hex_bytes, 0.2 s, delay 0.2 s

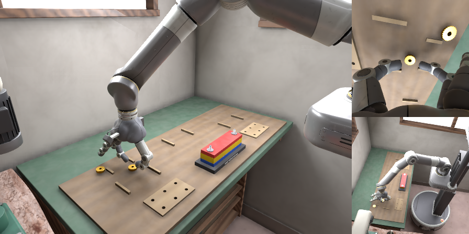R -151 476 688, 0 100 0, -82 0 58, 40, tips 0 -32 158, 30 124 157, 0 31 160, -30 125 157. Base. Camera 516, 0 40 92, 100 0 0

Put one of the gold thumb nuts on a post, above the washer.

7FB80184C800800800BD1800800800800800800800800800800800800800800800
